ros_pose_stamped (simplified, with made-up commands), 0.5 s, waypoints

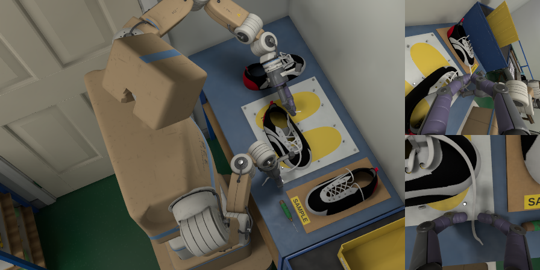R 326 -53 6, 24 -3 -97, -13 -99 0, 17, tips 0 -17 130, 0 16 131. L 426 58 209, 3 -86 -50, -49 -45 75, 0, tips 0 3 146, 0 -7 148. Base. Camera 51 -580 1660, 5 43 -90, 92 -37 -12
right_pose: {position: {x: 0.3260, y: -0.0526, z: 0.0058}, orientation: {x: 0.991, y: -0.065, z: 0.120, w: 0.007}}
right_gripper: {position: 0.0165}
right_thumb: {thumb_x: 0.0000, thumb_y: -0.0169, thumb_z: 0.1298}
right_index: {index_x: 0.0000, index_y: 0.0162, index_z: 0.1308}
left_pose: {position: {x: 0.4258, y: 0.0577, z: 0.2089}, orientation: {x: 0.841, y: -0.211, z: 0.138, w: 0.480}}
left_gripper: {position: 0.0000}
left_thumb: {thumb_x: 0.0000, thumb_y: 0.0027, thumb_z: 0.1456}
left_index: {index_x: 0.0000, index_y: -0.0074, index_z: 0.1476}
base: {forward: 0.0000, left: 0.0000, turn_left: 0.000}

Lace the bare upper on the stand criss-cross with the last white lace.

right_pose: {position: {x: 0.3257, y: -0.0530, z: 0.0030}, orientation: {x: 0.991, y: -0.065, z: 0.120, w: 0.006}}
right_gripper: {position: 0.0057}
right_thumb: {thumb_x: 0.0000, thumb_y: -0.0110, thumb_z: 0.1301}
right_index: {index_x: 0.0000, index_y: 0.0099, index_z: 0.1307}
left_pose: {position: {x: 0.4259, y: 0.0579, z: 0.2088}, orientation: {x: 0.841, y: -0.211, z: 0.137, w: 0.480}}
left_thumb: {thumb_x: 0.0000, thumb_y: -0.0184, thumb_z: 0.1328}
left_index: {index_x: 0.0000, index_y: 0.0262, index_z: 0.1259}
